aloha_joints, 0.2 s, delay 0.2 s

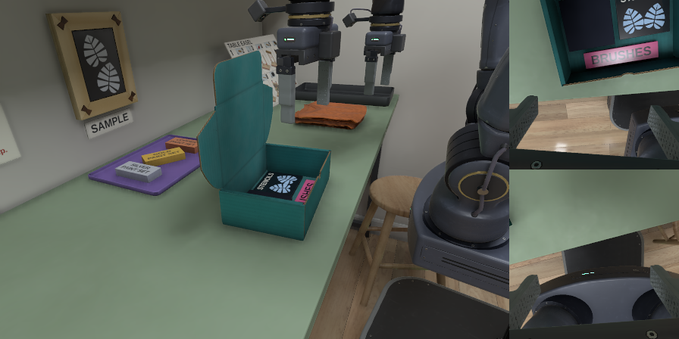R joints -60 20 -9 91 -9 85 53, 307 32 198, 0 0 -100, 0 -100 0, 110. L joints 9 -9 -2 91 -20 93 -13, 315 377 227, 0 0 -100, 0 -100 0, 110. Torso joints 365. Base. Camera 67 848 371, 55 -71 -44, -80 -59 -4
[0.156, -0.150, -0.030, 1.592, -0.349, 1.629, -0.219, 1.00, -1.045, 0.350, -0.162, 1.588, -0.164, 1.484, 0.921, 1.00, 0.365, 0.000, 0.000, 0.000]

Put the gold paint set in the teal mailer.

[0.157, -0.149, -0.031, 1.590, -0.348, 1.630, -0.221, 1.00, -1.045, 0.352, -0.162, 1.586, -0.164, 1.485, 0.922, 1.00, 0.365, 0.008, 0.011, 0.080]
